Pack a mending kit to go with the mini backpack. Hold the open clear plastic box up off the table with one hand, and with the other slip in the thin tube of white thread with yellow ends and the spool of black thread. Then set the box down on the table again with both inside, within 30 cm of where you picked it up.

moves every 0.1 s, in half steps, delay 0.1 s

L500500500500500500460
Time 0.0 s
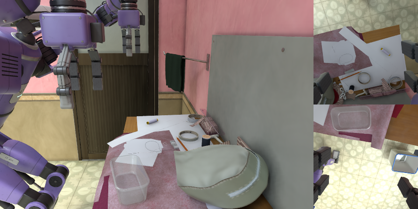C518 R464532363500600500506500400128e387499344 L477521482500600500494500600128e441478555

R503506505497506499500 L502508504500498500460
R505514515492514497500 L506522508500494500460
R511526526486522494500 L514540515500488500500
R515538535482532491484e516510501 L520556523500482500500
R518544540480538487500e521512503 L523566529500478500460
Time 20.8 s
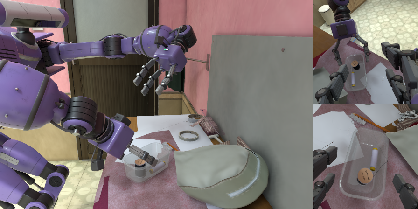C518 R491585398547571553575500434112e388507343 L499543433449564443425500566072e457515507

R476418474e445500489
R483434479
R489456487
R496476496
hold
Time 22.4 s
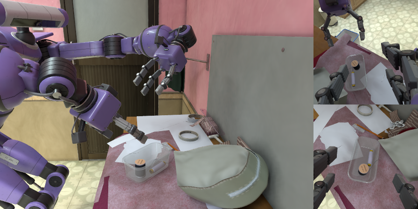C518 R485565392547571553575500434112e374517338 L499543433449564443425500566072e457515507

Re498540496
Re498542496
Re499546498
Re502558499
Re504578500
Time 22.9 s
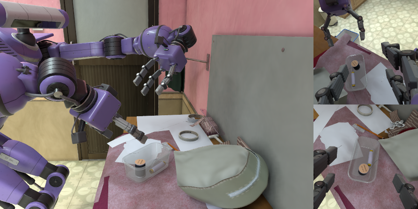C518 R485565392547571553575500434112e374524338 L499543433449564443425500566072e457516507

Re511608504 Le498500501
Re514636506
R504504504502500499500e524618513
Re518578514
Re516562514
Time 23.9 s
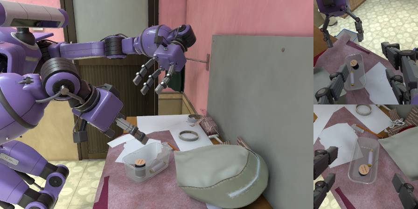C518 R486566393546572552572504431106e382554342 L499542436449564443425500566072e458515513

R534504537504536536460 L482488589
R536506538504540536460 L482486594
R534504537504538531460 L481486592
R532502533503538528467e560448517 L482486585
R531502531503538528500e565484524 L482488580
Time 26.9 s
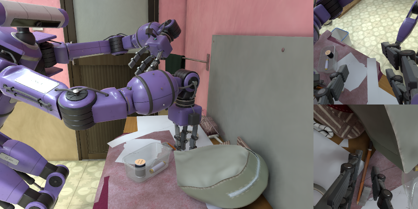C518 R528599429500600500413500450026e453548392 L489535482449564443425500566072e451516562

L500500500
R500504500
hold
hold
hold
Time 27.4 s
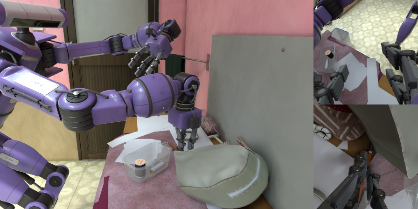C518 R528601429500600500413500450007e453549392 L489535483449564443425500566072e451516562

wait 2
R502488504498502501500
R503476510498506501500
R509480522500514500500
R514492533500522500500
R516502537500526500500
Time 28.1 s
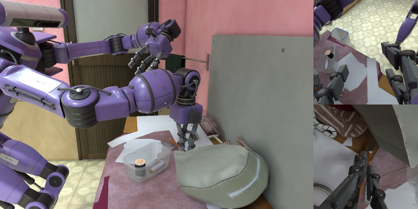C518 R530598433500600500410500457007e454548395 L489535482449564443425500566072e451516562

R514506533499524498500e515496530
R508514521499516498500e506500517
R503522510500506500515e503506510
R501516502502502499500
hold
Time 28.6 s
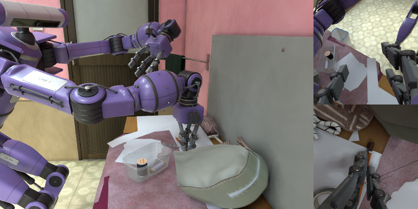C518 R532601439500600499404499471007e457548402 L489535483449564443425500566072e451516562

R500502500
hold
hold
hold
hold
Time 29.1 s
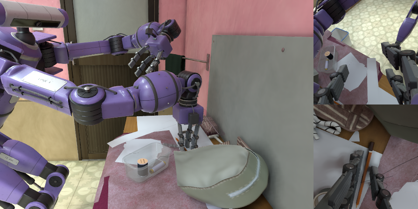C518 R532601439500600500404500472021e457548402 L489535483449564443425500566072e451516562

hold
R500482500
R500458500
R494432501
R484416503
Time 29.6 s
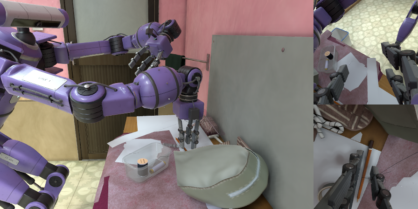C518 R532595439500600500404500472022e457546401 L489535482449564443425500566072e451516562

R471410505e500456478
R460414509499500503500e496444469
R462434508e495444471
R473454504e494458479
R487478502e497476490
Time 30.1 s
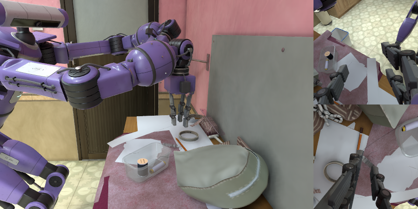C518 R523573440500600499404500472022e457534395 L489535483449564443425500566072e451516562

R496494500
hold
hold
hold
hold
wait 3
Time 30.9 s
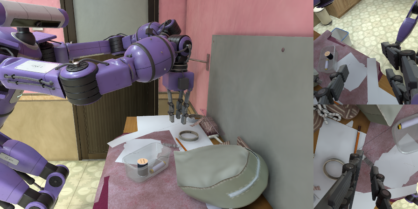C518 R522572441499600500404499472022e456531393 L489535482449564443425500566072e451516562

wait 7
R499506503500490500503
R496514504500480500500
R493524508500468500500
R493530508500460500500
R492534511500454500500
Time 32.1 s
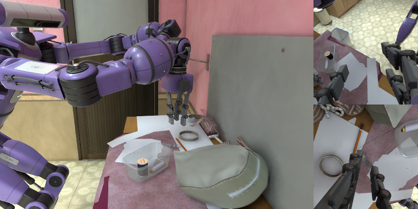C518 R521574442500600500409499458023e456533393 L489535483449564443425500566072e451516562

R491534513502452499500
R490536512502452499500
R490536512500450500500
R490534512500450500500
R490534512500452500500e499508498
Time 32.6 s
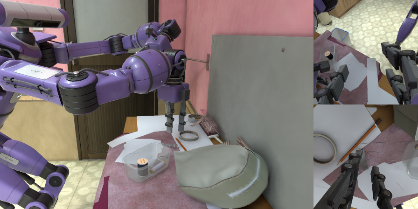C518 R519584445500600500438500422025e455537392 L489535482449564443425500566072e451516562

R492536511500456500500
R494538510500460500500
R495542507500474500500
R497546504500486500488
R498540501
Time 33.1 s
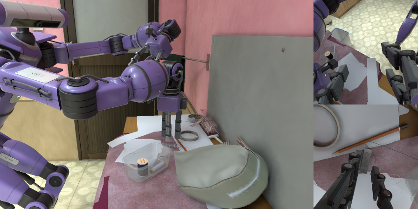C518 R517595447500600500472500404025e454541392 L489535483449564443425500566072e451516562

R499528498
R500514500
hold
hold
R499504498500500500497
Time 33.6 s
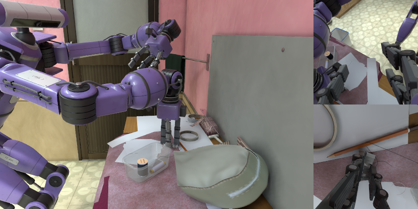C518 R517601448500600500475500403014e454544392 L489535483449564443425500566072e451516562

hold
hold
hold
hold
R502500499500510500500
R502496499500522500500
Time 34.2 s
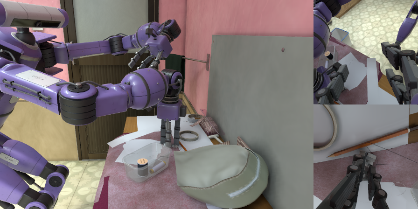C518 R517601448500600500474500404012e454545392 L489535483449564443425500566072e451516562

R503496501500534500500
R504498503500544500500
R504500503500552500500e503498505
R504500503500554500500
R504498503500554500500
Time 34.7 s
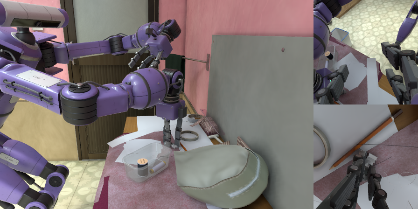C518 R517601448500600500438500421011e454545393 L489535482449564443425500566072e451516562

R502500504500554500500
R502500504500552500500
R502502504500548500500
R503504501500538500500
R502506499500524500515
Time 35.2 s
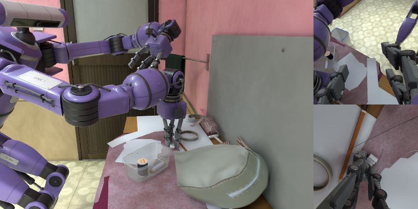C518 R518601449500600500408500460011e454547394 L489535483449564443425500566072e451516562

R500506500500512500500
hold
hold
hold
hold
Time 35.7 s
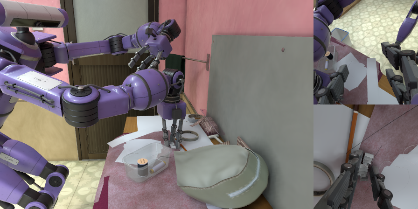C518 R518601449500600500405500468025e454547395 L489535483449564443425500566072e451516562

hold
hold
R501490502
R501472502
R498448501500498500500e504472496
R492432497500498500534e505462493
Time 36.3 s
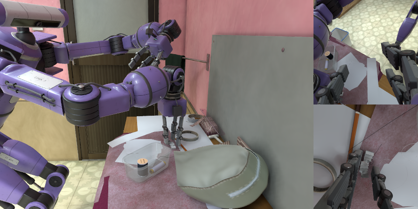C518 R518597449500600500405500467026e455546395 L489535483449564443425500566072e451516562

R482424491
R474424484499498503500
R471426481e492450470
R469432482e490434467
R472446485e488444470
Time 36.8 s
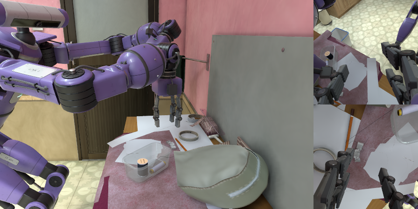C518 R512576446500600500406500466060e454535389 L489535483449564443425500566072e451516562

R481464489e492468484
R493484495e497488495
hold
R500500500500500500500
hold
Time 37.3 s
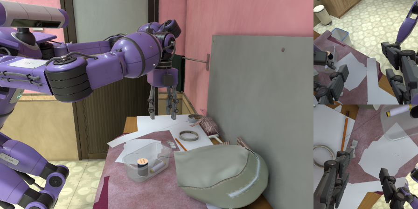C518 R509569444499600500406499466060e452527385 L489535482449564443425500566072e451516562

hold
hold
hold
hold
hold
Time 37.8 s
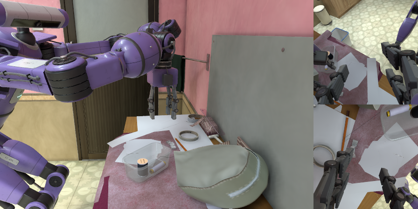C518 R509569444500600500406500466060e452527385 L489535482449564443425500566072e451516562

hold
hold
hold
hold
hold
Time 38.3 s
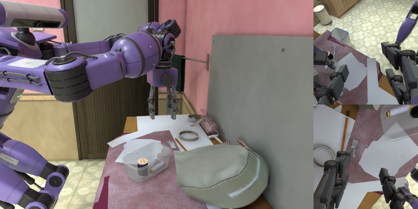C518 R509569444500600500406500466060e452527385 L489535482449564443425500566072e451516562

done
